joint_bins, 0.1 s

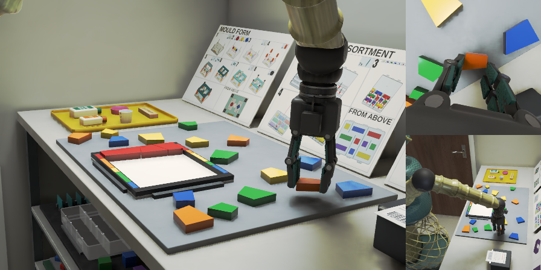R joints 142 34 11 102 -46 -50 -4, 734 -394 912, 0 0 -100, 42 -91 0, 44. Torso joints 560. Base. Camera -28 -915 1236, 66 70 -27, 73 -68 3

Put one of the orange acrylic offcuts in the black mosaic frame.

130 125 131 130 129 126 127 80 128 128 128 128
